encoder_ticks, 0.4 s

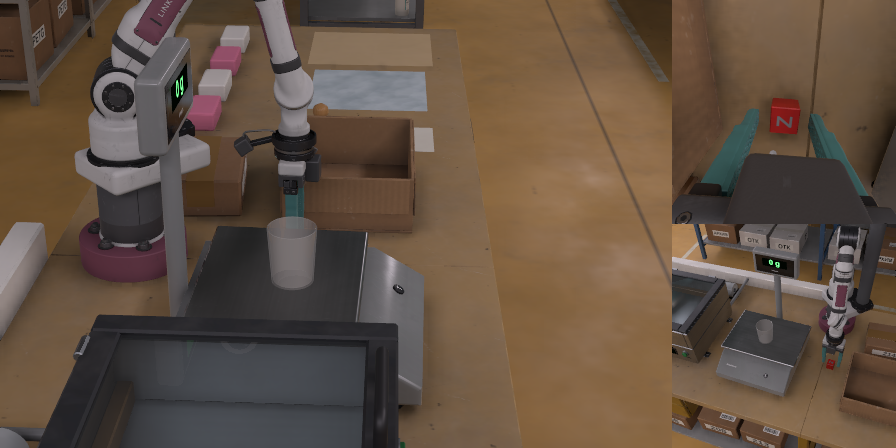R joints -53 27 139 -5 16 9, 159 207 896, 0 0 -100, 65 -76 0, 52. Camera 1400 -836 1726, -66 60 -45, 67 74 1
1449,2358,3627,1989,2232,2150,52

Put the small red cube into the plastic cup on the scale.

1451,2357,3629,1989,2231,2148,21
